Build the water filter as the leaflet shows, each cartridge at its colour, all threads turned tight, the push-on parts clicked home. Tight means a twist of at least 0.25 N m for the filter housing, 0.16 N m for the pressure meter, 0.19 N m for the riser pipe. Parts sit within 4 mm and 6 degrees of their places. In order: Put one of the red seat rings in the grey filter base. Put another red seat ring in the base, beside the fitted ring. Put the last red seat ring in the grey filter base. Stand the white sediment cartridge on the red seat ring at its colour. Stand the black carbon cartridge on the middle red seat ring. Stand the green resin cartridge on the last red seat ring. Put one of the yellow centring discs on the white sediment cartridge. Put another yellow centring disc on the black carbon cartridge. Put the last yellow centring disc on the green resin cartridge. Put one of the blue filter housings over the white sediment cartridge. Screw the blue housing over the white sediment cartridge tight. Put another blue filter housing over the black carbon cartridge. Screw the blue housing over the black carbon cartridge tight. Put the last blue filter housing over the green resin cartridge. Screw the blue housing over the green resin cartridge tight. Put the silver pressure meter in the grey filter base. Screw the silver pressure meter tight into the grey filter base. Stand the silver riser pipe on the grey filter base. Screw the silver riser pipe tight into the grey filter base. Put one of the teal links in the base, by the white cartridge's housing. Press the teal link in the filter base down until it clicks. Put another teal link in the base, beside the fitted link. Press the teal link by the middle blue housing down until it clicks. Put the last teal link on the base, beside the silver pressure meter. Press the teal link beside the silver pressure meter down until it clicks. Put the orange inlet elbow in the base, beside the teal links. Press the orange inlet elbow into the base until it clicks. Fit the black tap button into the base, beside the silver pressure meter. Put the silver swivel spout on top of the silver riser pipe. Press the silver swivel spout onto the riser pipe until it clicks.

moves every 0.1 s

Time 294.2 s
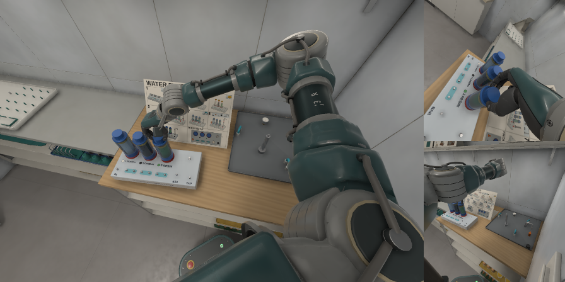C556 R446630343501600500404501528034t515523624i524571625m506572625r490540564l479539557e546550338 E473556

R498499499500536500500t502516496i499490498m500490497r500500497l501500497
R499499499500544500500m500490498r500500497e495534499
R499499500501549500500i499491499r500500497l500500498
R499499499501552501500r500500497l500500498e471524500
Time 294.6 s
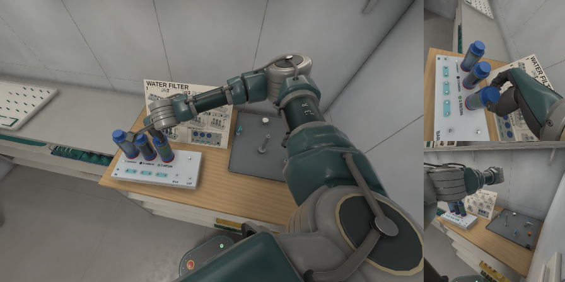C556 R446631343500600499437500578033t515522624i524570625m506571625r490540560l479539555e544561337 E473556

R499499499501552500500
R499499499500552500500i499492498r500501497l500501498
R499500499500552499500e455515496
R500500498500552499500
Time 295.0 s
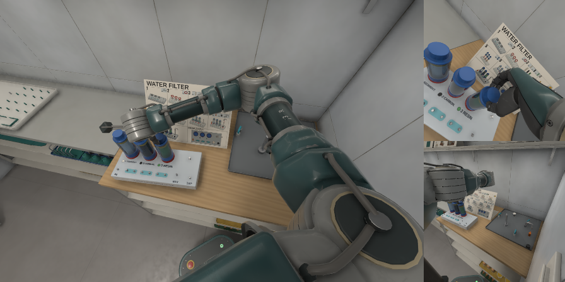C556 R446631343499600500503500600033t514522624i524569625m506570625r490541557l479540552e528568337 E473556

R500499498500552499500r499501499l500501499e455509492
R500500497500552500500e456492493
R500499497500546500500e459481494
R500499497500528499500r500502499l500501499
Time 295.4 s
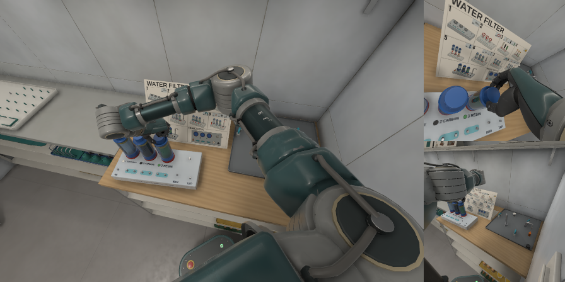C556 R446631343499600501560500580033t514522624i524570625m506571625r490541557l478541552e512566334 E473556

hold
hold
Rt502515497i499493498m499492497e497495500
Rt501507499i499497499m500496499e498489501
